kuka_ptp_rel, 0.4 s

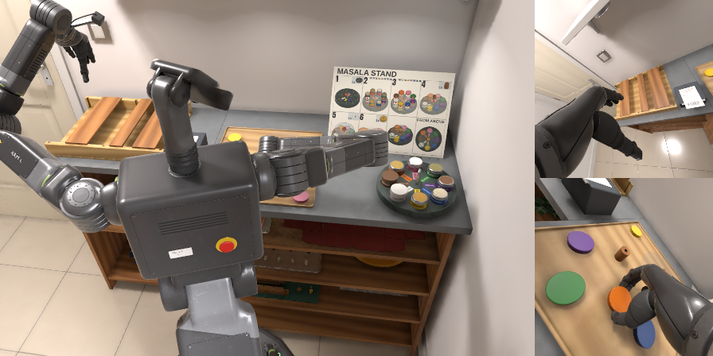R joints 58 60 -84 124 29 -66 72, 408 -217 20, -2 0 -100, 100 6 -2, 49, tips 15 13 124, 23 77 125, 6 76 125, -10 41 65, -22 40 59. L joints 112 45 -65 90 79 -102 41, 494 243 465, 0 0 -100, -100 2 0, 96, tips 15 12 123, 21 -106 124, 4 -106 125, -13 -107 122, -28 -104 102. Torso joints 342. Base. Camera -759 -54 1053, 74 -12 -66, -20 -98 -5

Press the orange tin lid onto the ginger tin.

R: PTP_REL {A1 0.38, A2 1.31, A3 0.32, A4 0.77, A5 0.89, A6 0.26, A7 -0.62}
R: GRIP(29.4)
R: SET_thumb({thumb_x 3.4, thumb_y 37.8, thumb_z -13.5})
R: SET_index({index_x -1.1, index_y -20.9, index_z -4.4})
R: SET_middle({middle_x -0.9, middle_y -19.3, middle_z -6.5})
R: SET_ring({ring_x 0.1, ring_y -0.1, ring_z -4.0})
R: SET_little({little_x 0.9, little_y 0.1, little_z -2.8})
